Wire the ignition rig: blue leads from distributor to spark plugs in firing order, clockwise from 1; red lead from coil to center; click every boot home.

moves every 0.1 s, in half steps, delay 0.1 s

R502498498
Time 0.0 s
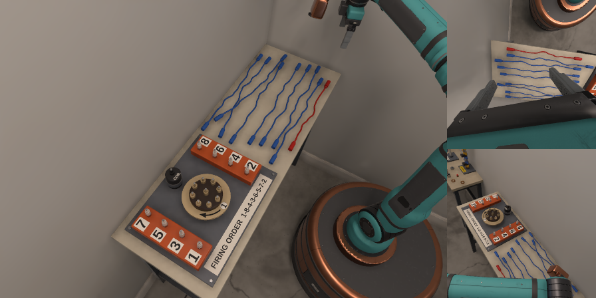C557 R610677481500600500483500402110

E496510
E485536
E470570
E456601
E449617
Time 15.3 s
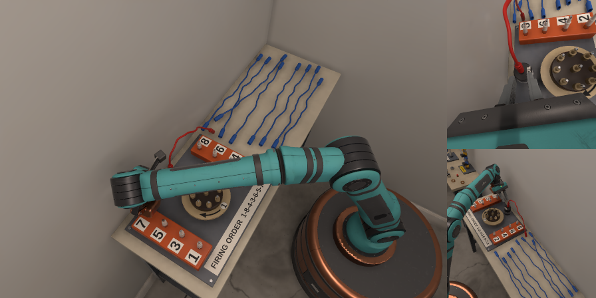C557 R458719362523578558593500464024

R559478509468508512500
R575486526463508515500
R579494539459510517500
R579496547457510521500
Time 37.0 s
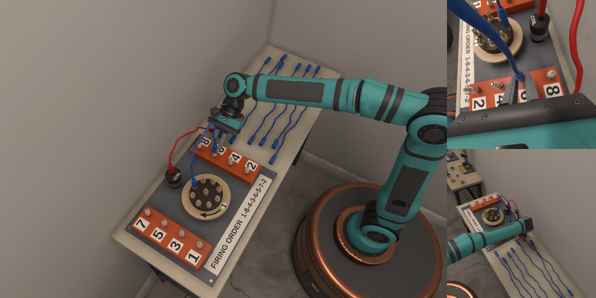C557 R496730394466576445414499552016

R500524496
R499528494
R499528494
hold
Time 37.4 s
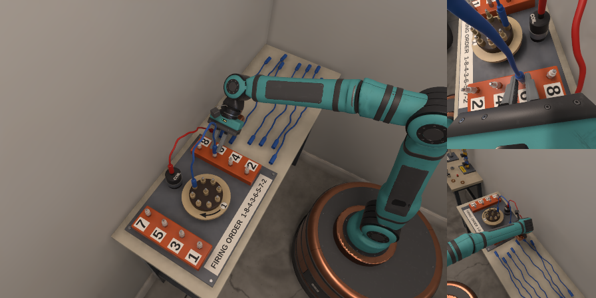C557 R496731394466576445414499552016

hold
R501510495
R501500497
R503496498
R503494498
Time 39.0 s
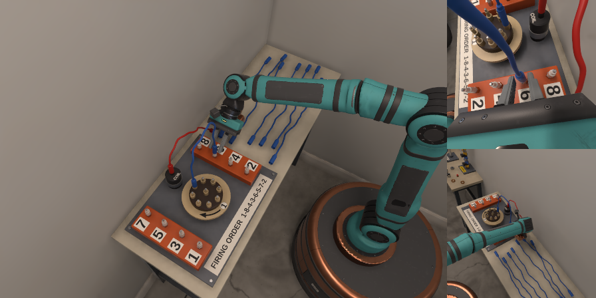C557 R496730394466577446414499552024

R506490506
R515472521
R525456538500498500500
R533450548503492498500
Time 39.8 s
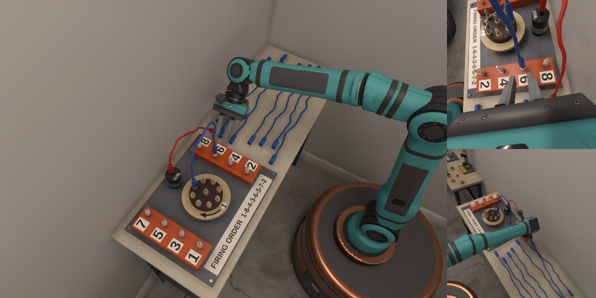C557 R503722405478582448408499538024

R526508531557404493500
R521512533559400500500
R514512535559398509500
R506512539556398518500
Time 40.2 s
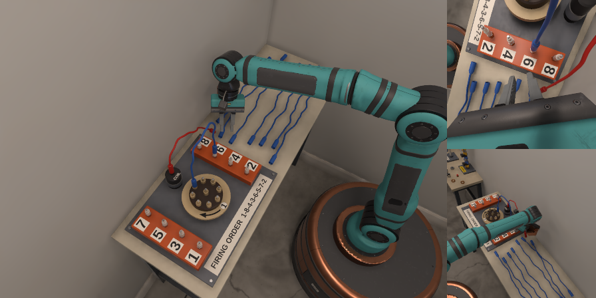C557 R508724412504597477403499475024

R501512542553398526500
R497512542546398534500
R494510543540398537500
R490508545532400542500
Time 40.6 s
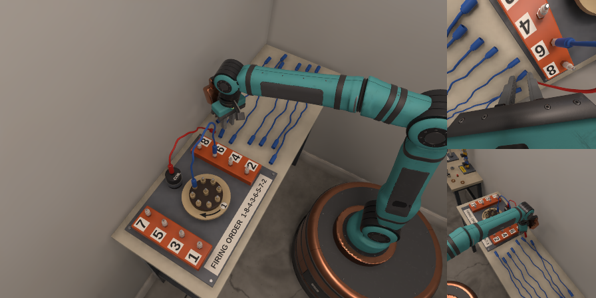C557 R507726418495600503430499428024

R489508543526406544500
R490504541518412545500
R489504537511420543500
R490500534505426540500
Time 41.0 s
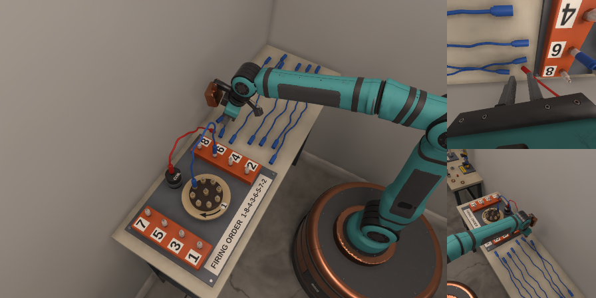C557 R505727426466594506480499402024

R490500532501430536500
R489498532497432534500
R487498533493430536500
R485498536487426536500
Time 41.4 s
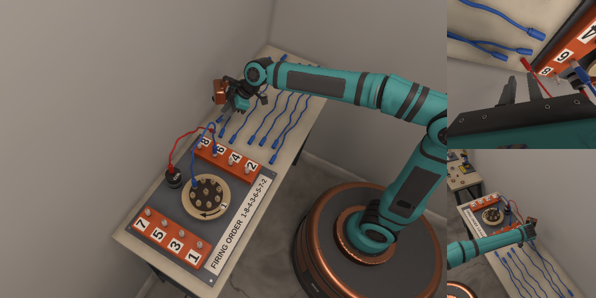C557 R503728432448584488523500403024

R487504536484424535500
R488516534483428530500
R492528527482438524500
R493540520486454517500
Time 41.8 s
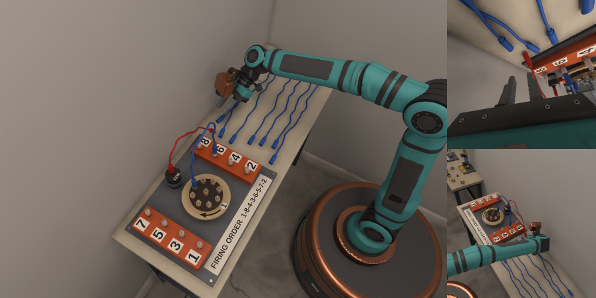C557 R501730439446569453565500424024

R498546511488468511500
R499538504
R501526501
R502510499500498500500
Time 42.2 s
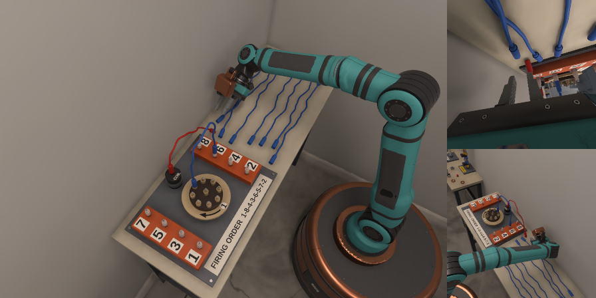C557 R500737441450564442575500434024

hold
hold
hold
R501518502502500499500
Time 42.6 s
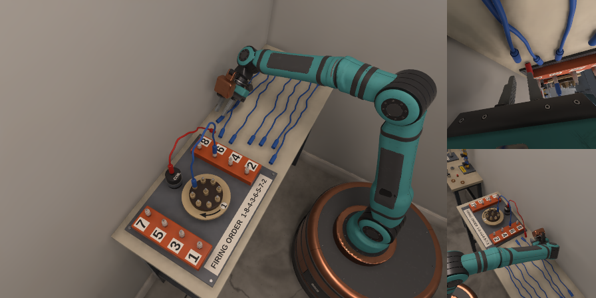C557 R500738441450564442576500435024

R503540503
R503554503503500497500
R501550502
R503534500
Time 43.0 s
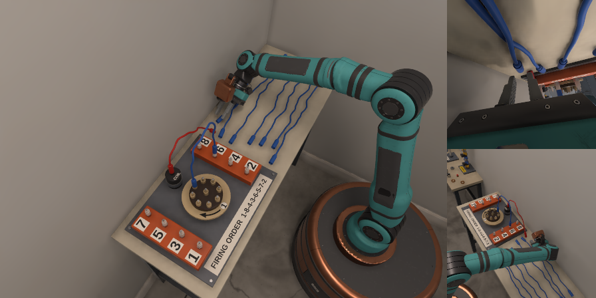C557 R500747442451566443576500435024

R502522499
R503510497
R502502499500500500496
R502500499
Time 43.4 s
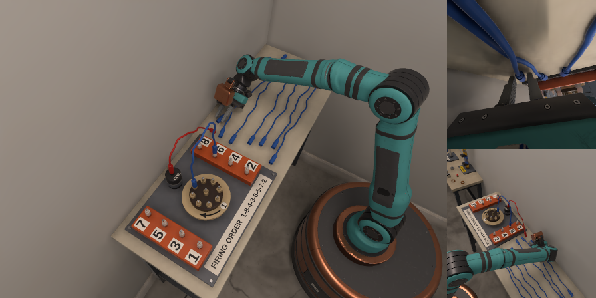C557 R500749442451566443576500435020

R502498499500500500480
hold
hold
hold
R505470490504498499500
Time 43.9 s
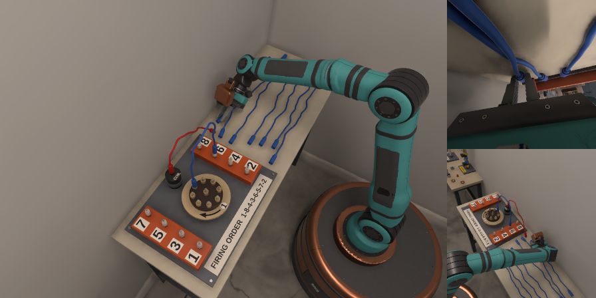C557 R500749442451566443576500435015

R510444481507492496500
R525418455520480486500
R540414430533466477500
R554422407546456471500
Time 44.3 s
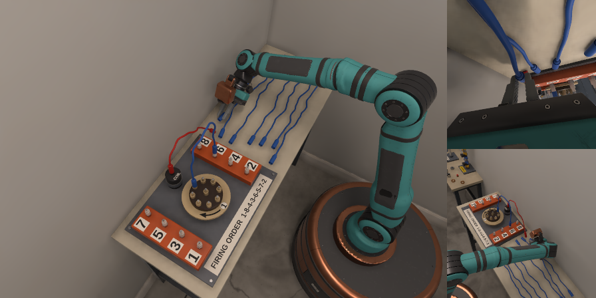C557 R504739436461574445582500443015

R560434397554448469500
R556448392560446471500
R547454389564446475500
R536458389566446482500
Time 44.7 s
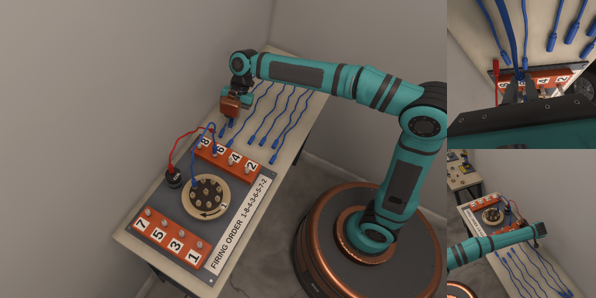C557 R513729417489594467596501471015

R525462390567448488500
R514466393566450492500
R502468393564454498500
R490472394560454503500
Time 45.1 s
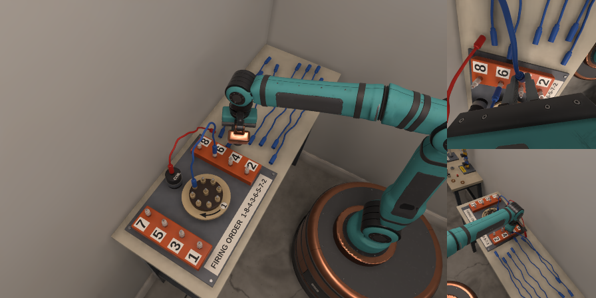C557 R516723399500600505600500501015

R478474394558452507500
R461480390553450511500
R446484384550446514500
R437488378545444519500
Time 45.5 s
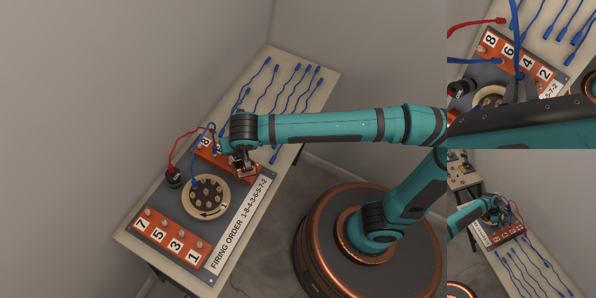C557 R510719380488592537595500531015

R436492374540444519500
R443492384531450520500
R447496404525456518500
R446496454516468512500
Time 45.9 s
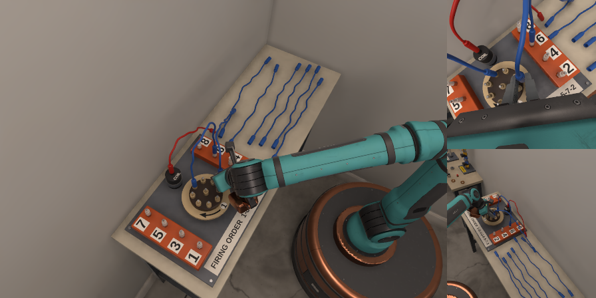C557 R499718359465580549581500559015

R442500502509480509500
R444506537
R451512548
R471514536
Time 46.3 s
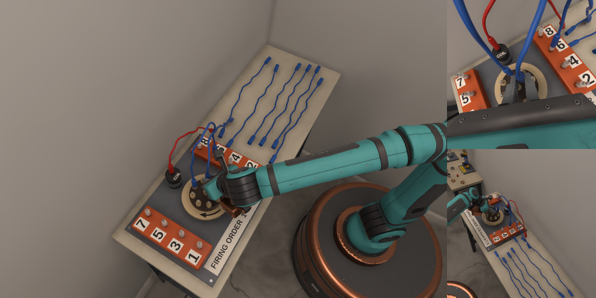C557 R489720361458577548575500566015

R486514522
R498510509
hold
hold
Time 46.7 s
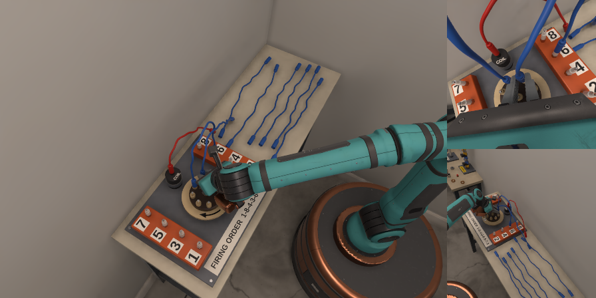C557 R487722364458577548576500566015

hold
hold
hold
R503498503
hold
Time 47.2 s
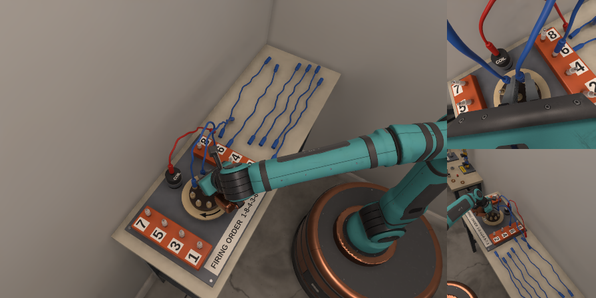C557 R487722364458577548576500565015

hold
R502496501
hold
hold
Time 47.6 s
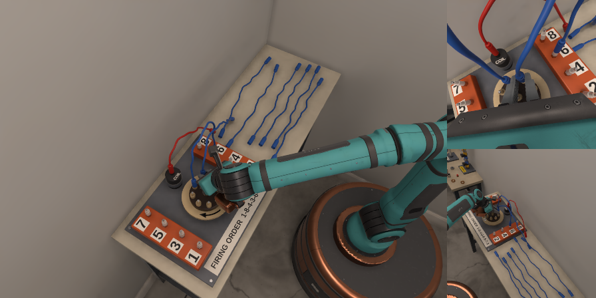C557 R487722364458577548576500565015

hold
R502500501
R502506501
R502510501502500501500
R502510501
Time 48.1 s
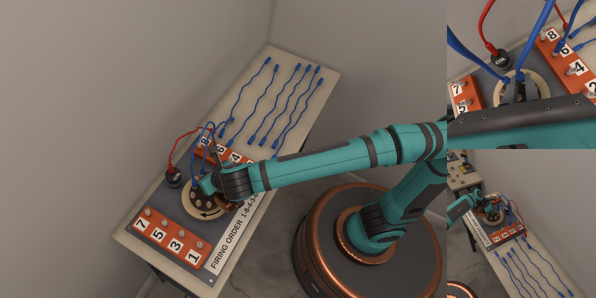C557 R487723364458577548576500565015

R502510501
R503510500
R503510500
R503510500
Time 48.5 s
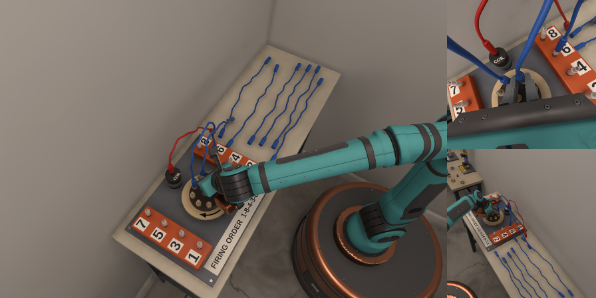C557 R487725364458576549576500565015

R502510501
R502512501
R502514501
R500516503
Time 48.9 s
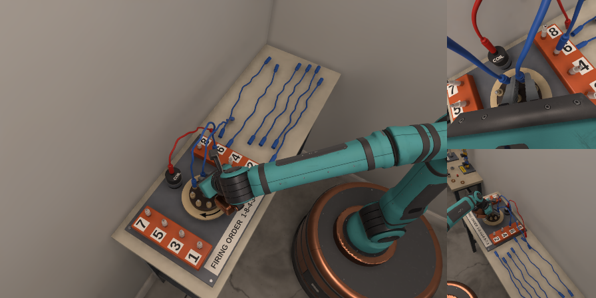C557 R487727364457576549576500566015

R500516503
R500520503
R499522504
R499520504
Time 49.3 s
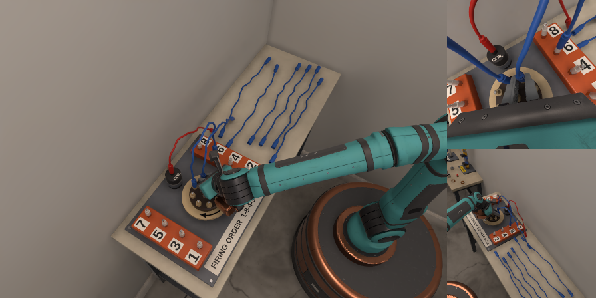C557 R487728364457576549576500565015

R499524504
hold
R499524504498500496500
hold
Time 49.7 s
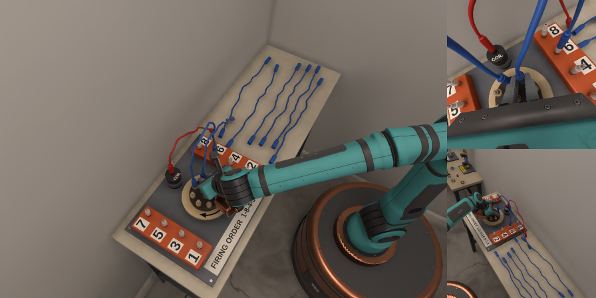C557 R487728364456575550575501566015

hold
R500522506
R500512503
R502500501
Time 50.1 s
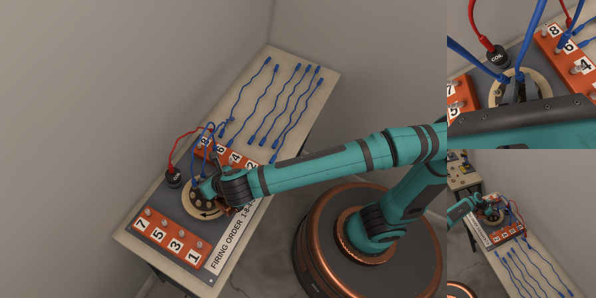C557 R487728364457576549575500566015

R503496500
R503494500
hold
hold
hold
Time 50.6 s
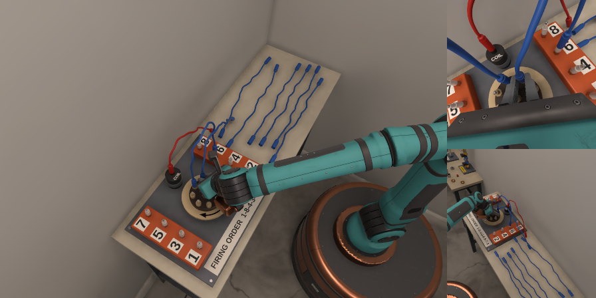C557 R487728364458577549576500566015

R503494500500500500510
R503494500500500500509
hold
hold
R504494498
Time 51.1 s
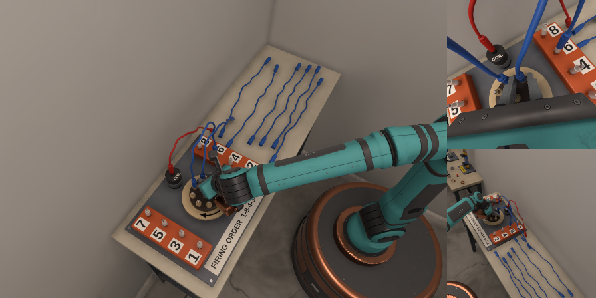C557 R487728364458577549576500566024

R515480486
R529464472
R543454463500502500500
R547454467496510499500
